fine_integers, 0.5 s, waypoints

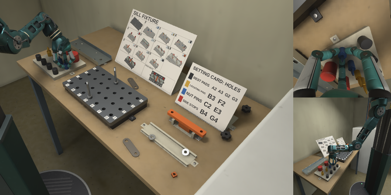R 463 -178 45, 0 -1 -100, 36 93 -1, 18, tips 0 -16 152, 15 9 152, -16 9 152. Base. Camera -673 -492 776, 75 -8 -66, -9 -100 1
46297,-17811,4478,-5759,-30882,209,1800,0,-1646,15169,1509,871,15214,-1560,900,15248,0,0,0

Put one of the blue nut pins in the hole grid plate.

45527,-18642,6965,-5630,-30907,75,282,0,-140,14464,-520,-288,13985,571,-359,14005,6,0,2
